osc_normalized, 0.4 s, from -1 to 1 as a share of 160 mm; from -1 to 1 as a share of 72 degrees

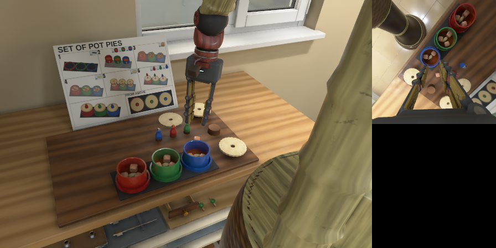R 511 46 172, -10 9 -99, 67 74 0, 33. Base. Camera -113 337 651, 74 -31 -59, -34 -94 6

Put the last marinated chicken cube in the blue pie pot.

[0.151, -0.072, -0.010, 0.029, 0.094, 0.535, 0.49, 0.000, 0.000, 0.000]
